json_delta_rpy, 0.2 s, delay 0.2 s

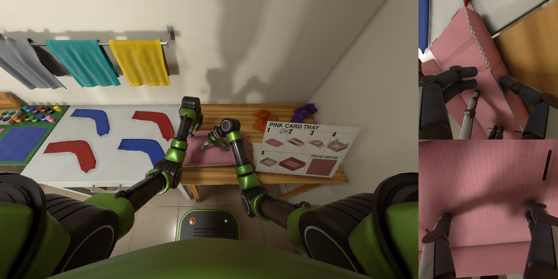R 517 -33 16, 1 -1 -100, 2 -100 1, 126, tips 0 -76 145, 12 75 147, -12 74 146. L 602 99 50, -31 20 -93, 78 -51 -37, 35, tips 0 28 130, 12 -24 130, -12 -25 130. Base. Head 0 57. Camera 101 0 770, 54 0 -84, 0 -100 0

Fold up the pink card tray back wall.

{"right": {"grip": 0.94, "thumb": {"thumb_x": 0.0, "thumb_y": 1.2, "thumb_z": 0.1}, "index": {"index_x": 0.0, "index_y": -1.3, "index_z": -0.7}}, "left": {"position": {"x": -6.4, "y": -1.0, "z": -2.5}, "grip": 0.11, "thumb": {"thumb_x": 0.0, "thumb_y": -2.2, "thumb_z": -0.7}, "index": {"index_x": 0.0, "index_y": 2.2, "index_z": -1.0}, "middle": {"middle_x": 0.0, "middle_y": 1.8, "middle_z": -0.5}}}
